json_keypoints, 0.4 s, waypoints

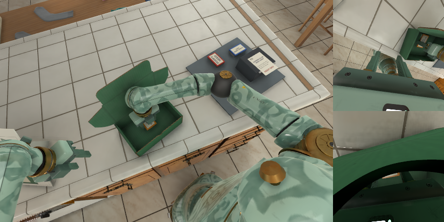R 518 -2 945, 0 1 -100, -4 -100 -1, 51. L 492 260 1103, 1 -26 -97, 0 -97 26, 45. Base. Camera 230 85 1648, 35 -24 -91, -64 -77 -5
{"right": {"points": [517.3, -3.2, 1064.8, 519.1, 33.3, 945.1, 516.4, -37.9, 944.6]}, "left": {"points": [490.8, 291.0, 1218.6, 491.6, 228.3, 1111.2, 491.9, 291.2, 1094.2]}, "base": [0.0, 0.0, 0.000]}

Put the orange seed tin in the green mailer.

{"right": {"points": [516.7, -1.8, 1057.2, 519.0, 39.8, 937.1, 515.7, -44.0, 937.3]}, "left": {"points": [492.3, 291.6, 1217.5, 492.9, 228.9, 1110.1, 493.2, 291.8, 1093.1]}}
